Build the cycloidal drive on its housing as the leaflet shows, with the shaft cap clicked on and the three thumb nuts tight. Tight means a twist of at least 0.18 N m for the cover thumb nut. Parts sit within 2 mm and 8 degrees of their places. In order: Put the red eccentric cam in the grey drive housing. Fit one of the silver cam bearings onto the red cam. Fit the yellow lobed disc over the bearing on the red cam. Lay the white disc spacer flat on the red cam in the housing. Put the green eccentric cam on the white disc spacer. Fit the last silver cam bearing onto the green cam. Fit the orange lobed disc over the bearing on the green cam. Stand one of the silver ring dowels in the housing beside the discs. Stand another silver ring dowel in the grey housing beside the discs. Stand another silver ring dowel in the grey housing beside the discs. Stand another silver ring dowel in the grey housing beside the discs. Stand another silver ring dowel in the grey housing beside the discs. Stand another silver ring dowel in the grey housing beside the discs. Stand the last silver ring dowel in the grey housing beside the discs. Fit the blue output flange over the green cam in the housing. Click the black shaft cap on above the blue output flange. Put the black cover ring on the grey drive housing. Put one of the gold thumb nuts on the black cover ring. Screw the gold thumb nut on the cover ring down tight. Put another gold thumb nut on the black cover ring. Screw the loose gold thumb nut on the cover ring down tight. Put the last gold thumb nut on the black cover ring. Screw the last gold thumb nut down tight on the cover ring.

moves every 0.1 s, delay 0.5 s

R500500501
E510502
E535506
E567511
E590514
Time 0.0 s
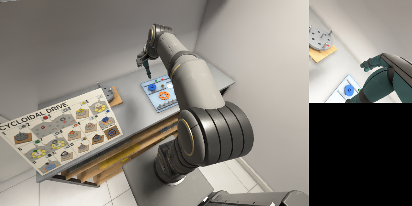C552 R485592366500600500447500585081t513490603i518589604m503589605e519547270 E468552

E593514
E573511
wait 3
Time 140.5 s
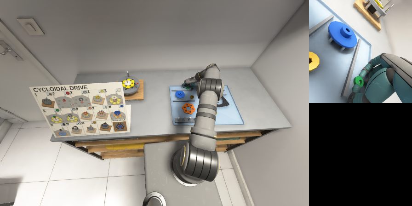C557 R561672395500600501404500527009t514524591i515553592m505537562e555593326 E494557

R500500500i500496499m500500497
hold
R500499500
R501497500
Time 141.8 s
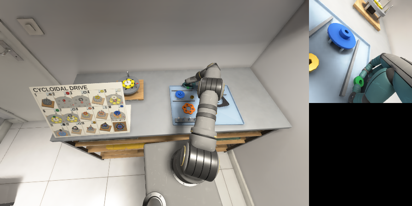C557 R561670394500600501404500527008t514524590i515552591m505537555e555592326 E494557

hold
hold
R500500499500502500500
R500500499500504500500
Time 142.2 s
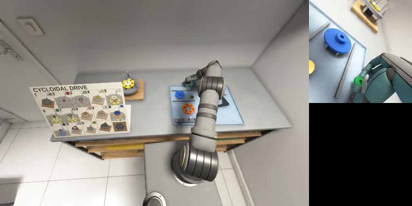C557 R561666394500600501404500527008t514524590i515552591m505537555e555589325 E494557

R499500499500507500500
R499500498500509500500
R499500498500512500500
R499500497500515501500
R499500497500517500500
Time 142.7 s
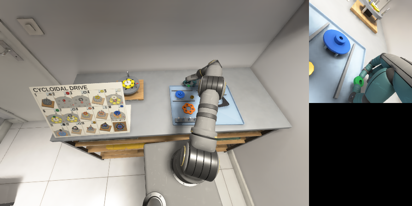C557 R561665394500600500404500528008t514524590i515552591m505537555e554589325 E494557

R498500496500517500500
R498500497500517500500
R498500497500518500500
R499500497499518500500
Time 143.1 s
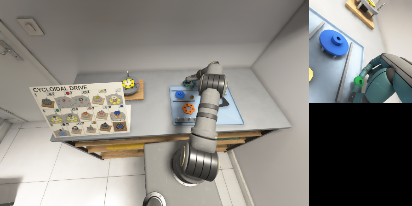C557 R561665394500600501407500538008t514524590i515552591m505537555e554585324 E494557

R499500496499518500500
R499500497500518500500
R499501497500518500500
R498501497500518500500
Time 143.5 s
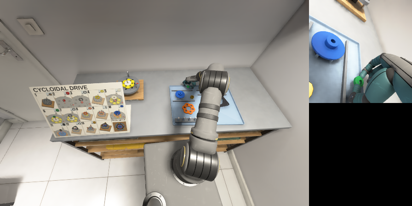C557 R560666393500600500416500555008t514524590i515552591m505537555e552579322 E494557

R498500496500517500500
R498500496500517500500e490489494
R498500496500517500500
R498500497500518500500
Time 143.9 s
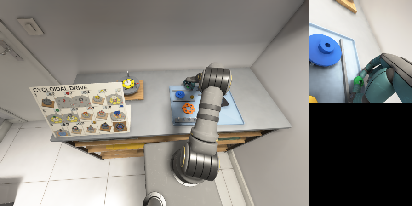C557 R559666392500600500429500571008t514524590i515552591m505537555e550574320 E494557

R499501497500518500500
R499500497500517500500
R499501497500516500500
R499500498500514500500
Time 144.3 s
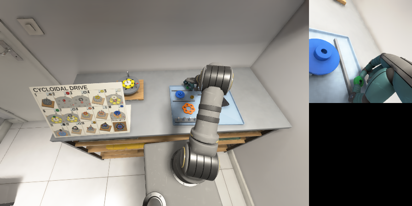C557 R559666391500600500444500583008t514524590i515552591m505537555e548570317 E494557

R498500498500513500500
R499500498500510500500
R499500498500508500500
R500501498499506500500
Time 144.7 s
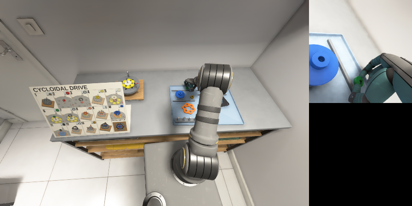C557 R558666390500600500462500592008t514524590i515552591m505537555e545567315 E494557

R500500500500505500500
R500500500
hold
hold
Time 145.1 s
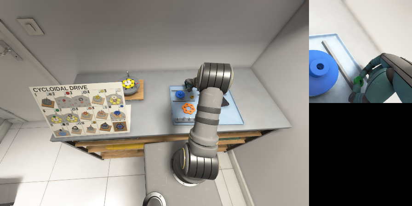C557 R558666389500600500475500597008t514524590i515552591m505537555e544565314 E494557

hold
R500502500
R500505500
R501507500499500500500
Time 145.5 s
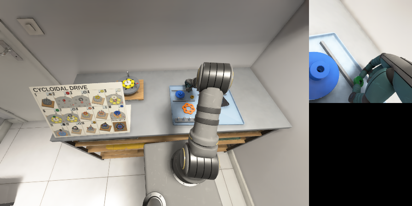C557 R558666389500600500480500598008t514524590i515552591m505537555e543564313 E494557

R501507501
R501506501
R501505501
hold
R501501500
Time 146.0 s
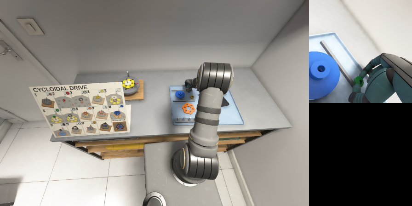C557 R558667389499600500480500598008t514524590i515552591m505537555e543564313 E494557

hold
hold
Rt500502499i500498499
Rt499500500i500499500
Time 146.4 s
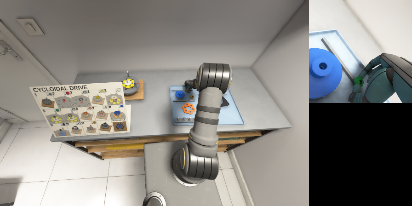C557 R558669389500600499480501598008t514524590i515552591m505537555e544566315 E494557

Rt500499500i500501500
Rt500498500i500502500
Rt500497500i500502500
Rt500497500i500503500
Rt500496500i499505500m500500503
Ri499505500m500500505
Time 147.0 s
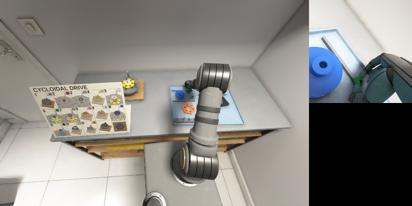C557 R558669389500600499480501598008t514524590i515553591m505537555e544566315 E494557

Rm500500505
Rm500500504
R500498500m500500503
R500495500501499499500
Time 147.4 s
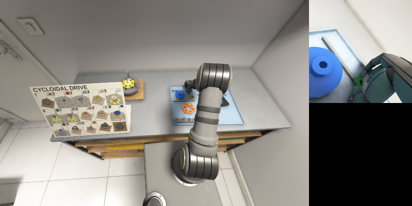C557 R558669389500600499480501598012t514521590i515555591m505537555e544566315 E494557

R500493500501496499500
R500493500501490499500
R500494500500484500500
R500496500500480500500
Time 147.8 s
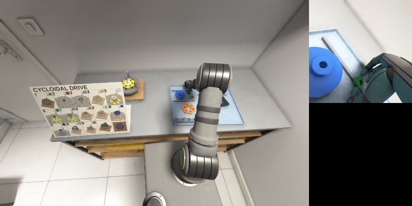C557 R558669389500600499480501598017t514519590i514560592m505536560e544566315 E494557

R500497500500479500500
R499498500500478500500
R500499499499478500500
R500499499499478500500
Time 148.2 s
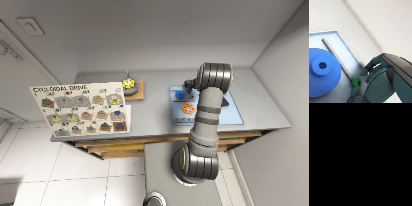C557 R558668389500600500477500597017t514519590i514560592m505536562e544565314 E494557

R500499500500481500500
R500499500500485500500
R500499500500491500500
hold
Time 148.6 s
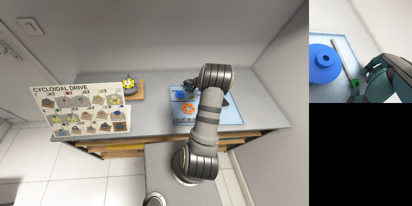C557 R558667389501600501455500590017t514519590i514560592m505536562e546567315 E494557

hold
hold
R500503501500500501500
R500506501
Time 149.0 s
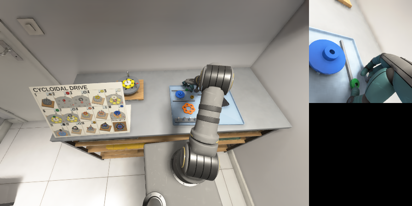C557 R558666389501600500437500577017t514519590i514560592m505536562e548570317 E494557

R500509501
R500510501
R501509501
R501506501
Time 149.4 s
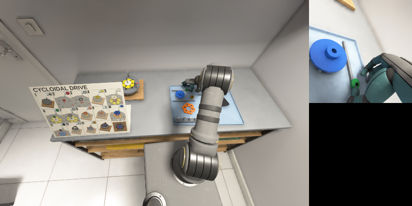C557 R558666389501600500434500575017t514519590i514560592m505536562e548570317 E494557

R501503500
hold
hold
hold
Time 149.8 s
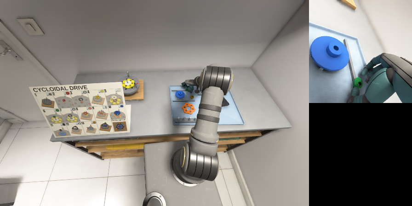C557 R558669389500600500434500575017t514519590i514560592m505536562e549572318 E494557

Rt500503500i500497500
Rt501505500i501495500
hold
Rt500503500i500495500
Rt500502500i500495500
